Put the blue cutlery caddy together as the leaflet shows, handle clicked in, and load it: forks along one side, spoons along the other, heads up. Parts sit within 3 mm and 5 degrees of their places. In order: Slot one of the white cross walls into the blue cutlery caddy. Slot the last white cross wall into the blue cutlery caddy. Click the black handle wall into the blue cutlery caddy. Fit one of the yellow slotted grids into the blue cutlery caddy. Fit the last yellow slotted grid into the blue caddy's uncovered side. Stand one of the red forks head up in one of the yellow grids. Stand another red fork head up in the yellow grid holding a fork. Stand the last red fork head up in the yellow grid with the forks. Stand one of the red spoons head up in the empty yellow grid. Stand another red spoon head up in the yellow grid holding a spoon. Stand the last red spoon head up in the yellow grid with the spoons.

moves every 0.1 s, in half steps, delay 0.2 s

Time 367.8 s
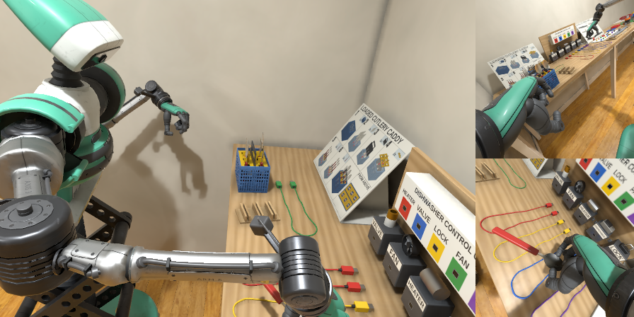C526 R533622343478597507582514555016t517525606i517567607m506545563r490542556l478542550e441574327 L453618525515588454418537543020t516477607i517429608m506457574r490459566l479460559e361630537

R478464617503464498500
R477464615503466493500e509488506
R476466613502468492500
R477464611500472488500
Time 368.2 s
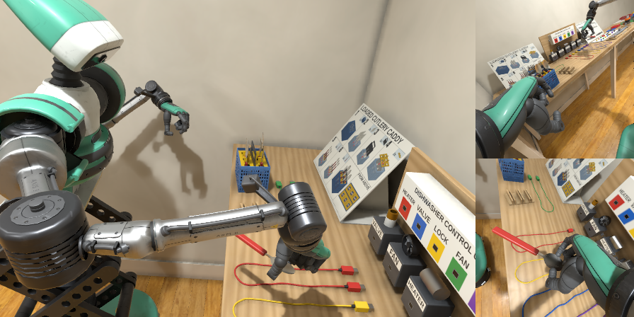C526 R529615367477597503564513576016t517525606i517567607m506545563r490542556l478542550e445574329 L453618525515587454418537543020t516477607i517429608m506457574r490459566l479460559e361630537

R477466608498474487500
R477466608498476482500
R477468608499478479500
R477466611499480477500
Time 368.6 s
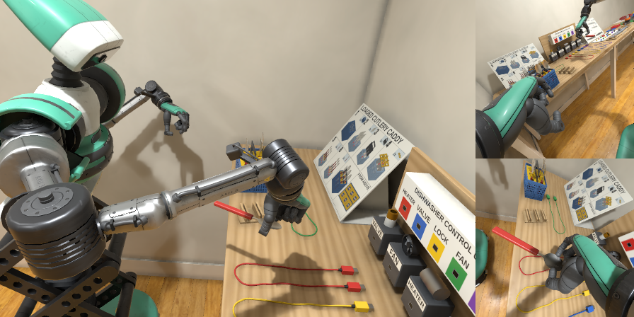C526 R524608389486599498548509587016t517525606i517567607m506545563r490542556l478542550e448572331 L453618525515587454418537543020t516477607i517429608m506457574r490459566l479460559e361630537

R477466611500480474500e520486516
R475468612498480471500e522480519
R475470612495482467500
R476470613496484464500
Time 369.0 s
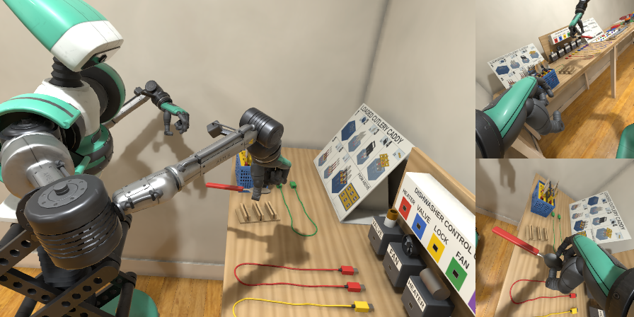C526 R520601411504600495536503593016t517525606i517567607m506545563r490542556l478542550e452570334 L453618525515588454418537543020t516477607i517429608m506457574r490459566l479460559e361630537

R478470612497486462500
R479472614497486459500
R478474617498486456500e541476552
R477476618498488453500
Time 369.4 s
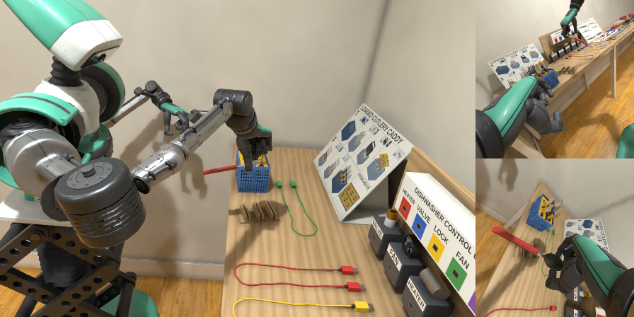C526 R517595434530595493526499597016t517525606i517567607m506545563r490542556l478542550e459567341 L453618525515587454418537543020t516477607i517429608m506457574r490459566l479460559e361629537

R478474617497488452500
R481480617495490448500
R485480617496490446500e545482590
R486484614497490444500e539486596
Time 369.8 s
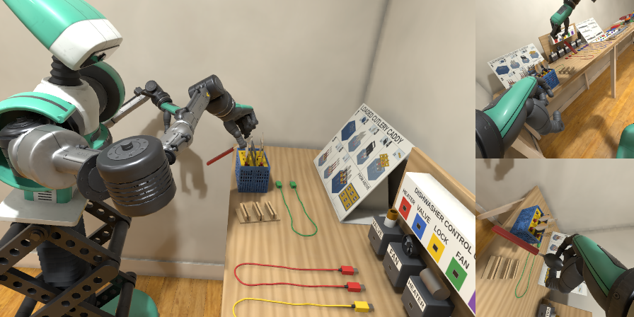C526 R513590458559580495516495599016t517525606i517567607m506545563r490542556l478542550e467562353 L453618525515588454418537543020t516477607i517429608m506457574r490459566l479460559e361629537

R489484612497490444500e534494600
R491486611496492443500e528498606
R493490610495492441500e521506613
R495492606495492441500e512506607
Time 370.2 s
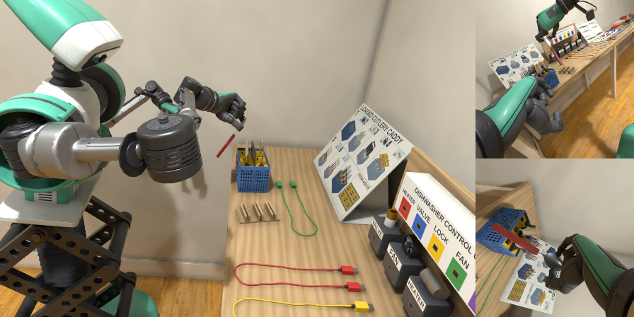C526 R512585482585552498507493600016t517525606i517567607m506545563r490542556l478542550e476560372 L453618525515588454418537543020t516477607i517429608m506457574r490459566l479460559e361630537

R498494599496492443500e505512599
R501496585495494448500e498510589
R503498570496496457500e495508573
R504498550498496468500
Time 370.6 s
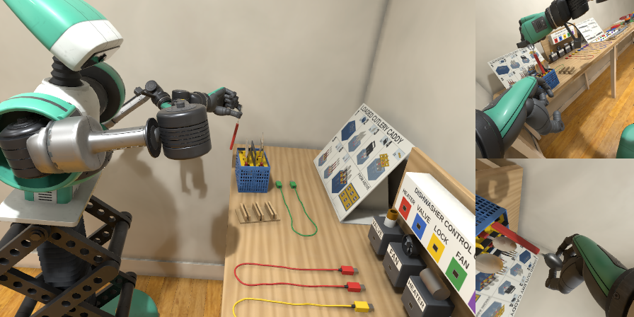C526 R511582504599515502499495600016t517525606i517567607m506545563r490542556l478542550e479560394 L453618525515588454418537543020t516477607i517429608m506457574r490459566l479460559e361629537

R503498534499496479500
R503500515498498489500t500510497i502489495r500501500
Rt500508497i502490496
Rt499504499i501494498
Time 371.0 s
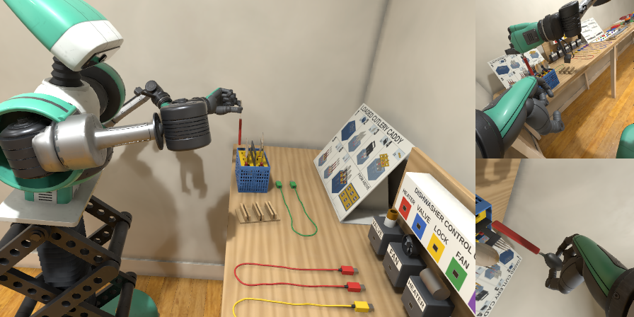C526 R511581514600495504495498600016t517525606i517567607m506545563r490542556l478542550e478562406 L453618525515588454418537543020t516477607i517429608m506457574r490459566l479460559e361630537

Ri501495498
R502500499t500503498
R507504500502500499500t500503498l500500501
R514512500t500502499i500496499m500500501
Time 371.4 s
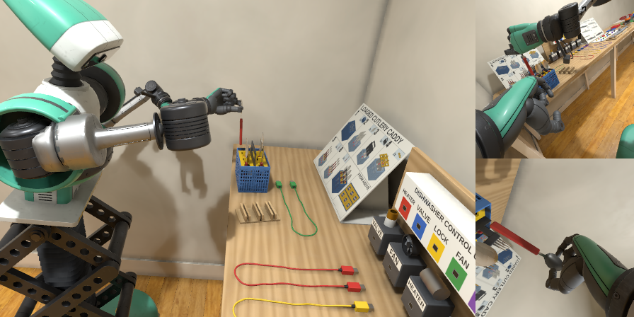C526 R511581514600494504495498600016t516525607i517568607m506545563r490543556l478542550e477562407 L453618525515587454418537543020t516477607i517429608m506457574r490459566l479460559e361630537

R517518501502498496500r500500501
R517522501m500500502l501499501
R510520501r500499502l501499502
R503518501m500499502
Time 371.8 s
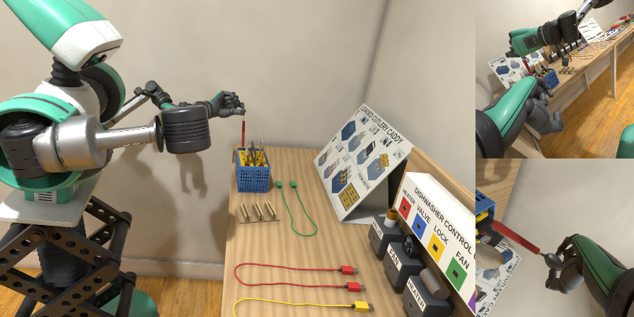C526 R514583514600492505495497600017t516525607i517568608m506545563r490543557l478542551e478564406 L453618525515587454418537543020t516477607i517429608m506457574r490459566l479460559e361630537

hold
R499504498t500502499
Rm500500501r500500501
hold
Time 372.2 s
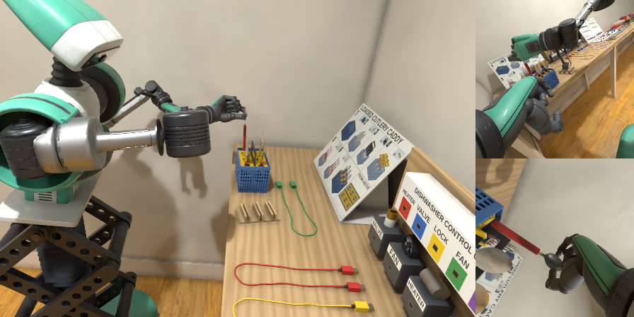C526 R515587514600492505495497600016t516524607i517568608m506544565r490542558l478541553e478566407 L453618525515587454418537543020t516477607i517429608m506457574r490459566l479460559e361630537

Rl500500501
R500504500
R500510500
R500518500
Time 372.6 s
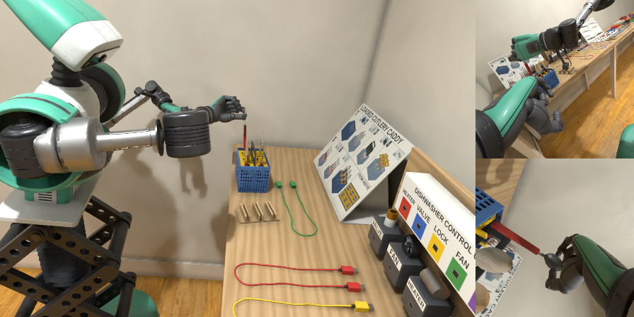C526 R515587514600492505495497600016t516524607i517568608m506544566r490542559l478541554e478566407 L453618525515587454418537543020t516477607i517429608m506457574r490459566l479460559e361630537

R500524500
R500536500e500516507
R500546500e499520510
R500558500e499528510
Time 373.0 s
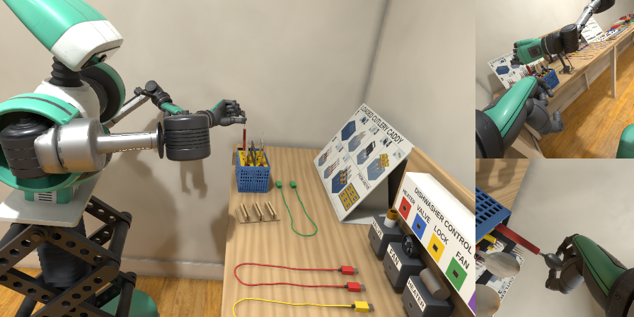C526 R515591514600492505495497600016t516524607i517568608m506544566r490542559l478541554e478569407 L453618525515587454418537543020t516477607i517429608m506457574r490459566l479460559e361630537

R500562500e498534511
R500562500e497534509
R499554498
R499540498
